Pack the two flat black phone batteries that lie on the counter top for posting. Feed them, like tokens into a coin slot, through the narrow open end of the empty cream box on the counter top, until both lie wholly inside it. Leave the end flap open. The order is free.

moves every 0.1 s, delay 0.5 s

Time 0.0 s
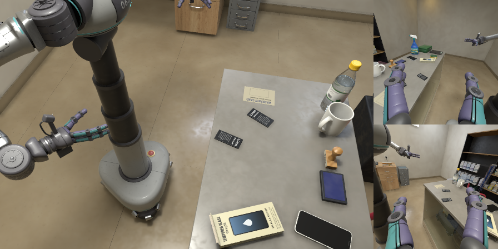C553 R447623348572509569569478431083t500450596i508549597m492549597e379596353 L506621468510507401401499490083t500550596i508451597m492451597e463591540

hold
R500501500 L500501500
R500505500e500505500 L500505500e500505500
R500510500e500511500 L500511500e499512500
R500515500e500517500 L500516500e499518500
R500520500e500520500 L500520500e501519500
R500525500e501522499 L500524500e504518499
R500525500e501522499 L500525500e504518498
R500524500e501522499 L500524500e503520499
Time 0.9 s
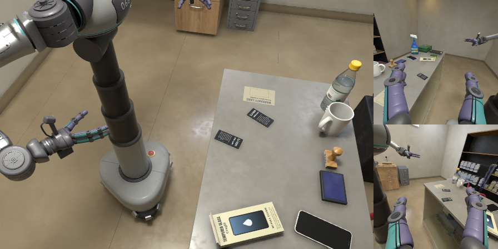C553 R447625348572509569569478431083t500450596i508549597m492549597e379597352 L506623468510507401401499490083t500550596i508451597m492451597e463592540

R500522500e500522500 L500522500e501521500
R500521500e500522500 L500521500e500522500
R500520500e500521500 L500520500e499522500
R500521500e500521500 L500521500e500521500
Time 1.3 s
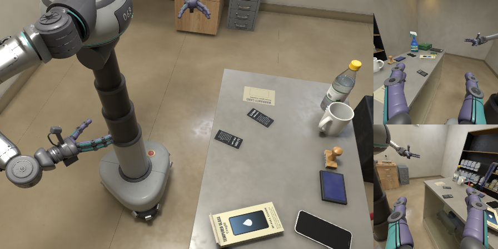C553 R447635348572509569569478431083t500450596i508549597m492549597e379605352 L506632468510507401401499490083t500550596i508451597m492451597e463600540

R500520500e500521500 L500520500e500521500
R500520500e500521500 L500521500e500521500
R500521500e500521500 L500521500e500521500
R500522500e500521500 L500521500e501521500
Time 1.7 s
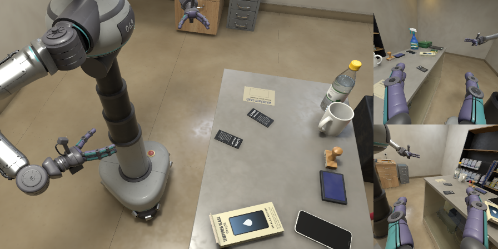C553 R447644348572509569569478431083t500450596i508549597m492549597e380614352 L506642468510507401401499490083t500550596i508451597m492451597e464609539

R500520500e500521500 L500519500e499522500
R500520500e500521500 L500521500e500521500
R499520500e500521500 L500521500e500521500
R500521500e500521500 L500521500e500521500
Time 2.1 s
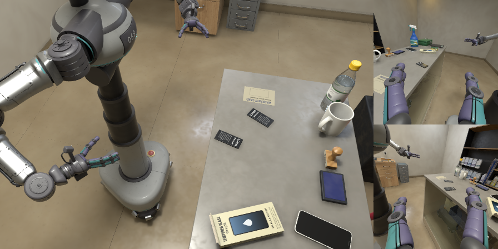C553 R447653348572509569569478431083t500450596i508549597m492549597e380624352 L506651468510507401401499490083t500550596i508451597m492451597e464618539

R500521500e500521500 L500521500e500521500
R500520500e500521500 L500520500e500521500
R500520500e500521500 L500520500e500521500
R500518500e499520501 L500518500e498522501
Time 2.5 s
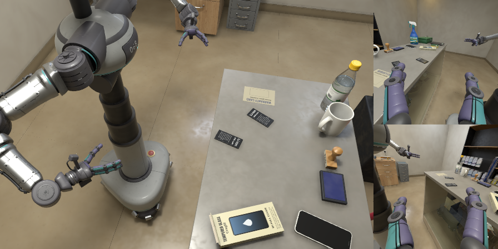C553 R447663348572509569569478431083t500450596i508549597m492549597e380633352 L506660468510507401401499490083t500550596i508451597m492451597e464627539

R500514500e498518501 L500514500e495524502
R500508500e499512501 L500508500e496516501
R500503500 Le499506500
R500501500
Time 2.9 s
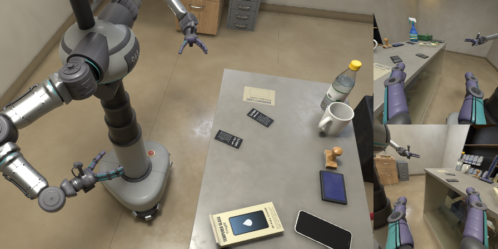C553 R447672348572509569569478431083t500450596i508549597m492549597e380642352 L506669468510507401401499490083t500550596i508451597m492451597e464636539

hold
L500501500
hold
R501500500t500501500i500499500m500499500 L501500499t500498500i500502500m500502500
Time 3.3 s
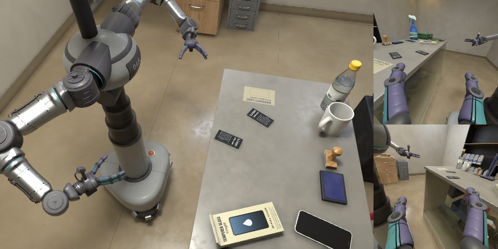C553 R447677348572509569569478430083t500450596i508549597m492549597e379649353 L506674468510507401401499490083t500550596i508451597m492451597e462645540

R506498500500502500500t500506503i500495502m500495502 L503499495501498500500t500495502i500504502m500504502
R513494500500505500500t500501500i500499500m500499500 L508499488503496501500t500482505i500514504m500514504
R524490500501510500500t500505501i500496501m500496501 L515498479506494501500t500498500i500502500m500502500
R534487500501513501500t500517503i500488503m500488503 L521499472508491501500t500500498i500503498m500503498
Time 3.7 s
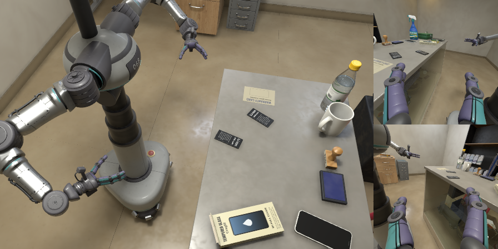C553 R447677348572509569569478430083t500450596i508549597m492549597e379649353 L506675468510507401401499490083t500550596i508451597m492451597e463645540

R543484500501516501500t500500499i500499499m500499499 L528500466509489502500i500498497m500498497
R548482500502519501500t500499497i500500498m500500498 L534501463510488502500t500499498i500501498m500501498
R550482501503519502500t500495497i500502498m500502498 L538502464511487502500t500497499i500503499m500503499
R550483503503519503500t500507501i500496501m500496501 L540503466511487503500t500495500i500505500m500505500
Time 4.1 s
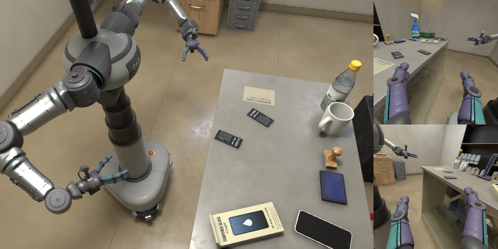C553 R451675348576509565565478427082t500453597i508546598m492546598e379649352 L508674464514510402401499486071t500540599i508458599m492458599e465643539

R549485506503519504500t500500499i500500499m500500499 L541503467510487503500t500496500i500506500m500506500
R549487508504519506500t500502499i500497499m500497499 L542504468510487502500t500497500i500506500m500506500
R548490510505518508500t500501499 L542505469510487502500t500498500i500505500m500505500
R547493513505517509500t500503500i500496500m500496500 L542506468511487502500t500498500i500504500m500504500
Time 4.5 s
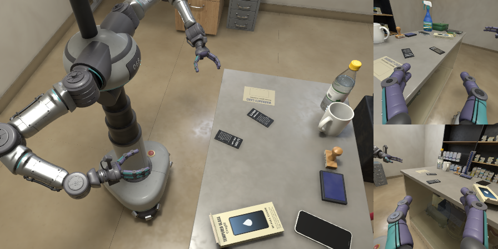C553 R470668348589509544545482413073t500458597i508542598m492542598e382649350 L522675449529524408405500470072t500542596i508459597m492459597e479638531

R545498517506515510500t500503500i500496500m500496500 L542507467511487502500t500497500
R543502520506514512500t500507501i500493501m500493501 L540508467511487502500t500497500
R540506522505513513500t500522499i500482500m500482500 L534507469510488502500t500496500i500502500m500502500
R536509524505512515500t500499500i500498500m500498500 L528505473508490501500t500491500i500508500m500508500
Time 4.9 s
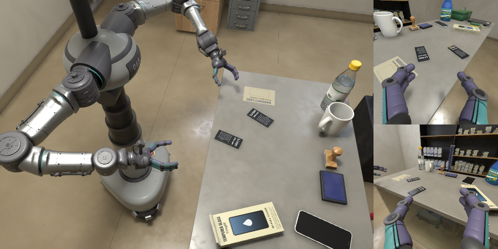C553 R492662350597514520521489403068t500460596i508539597m492539597e393647341 L540677435544540420412502453061t500538596i508465597m492465597e492644518

R533511525504511516500t500497499i500502499m500502499 L519504481506493500500t500499500i500500501m500500501
R530513526504509516500t500493499i500505499m500505499e558497514 L512503488504495500500t500501500i500498500m500498500
R526515526503508517500 L506501495
R522515525502508518500 Lt500501500
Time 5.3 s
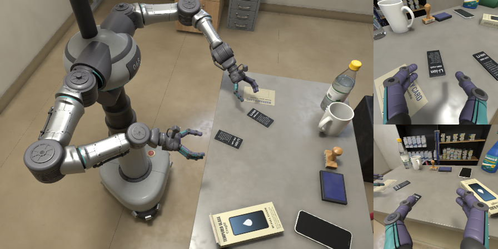C553 R511662358596530501501500400057t500466597i508534597m492534597e417645333 L557681421556553437422508438055t500535596i508468597m492468597e501643495

R519516524502508518500
R517516523502507517500
R514515522501507518500
R512514521500507518500
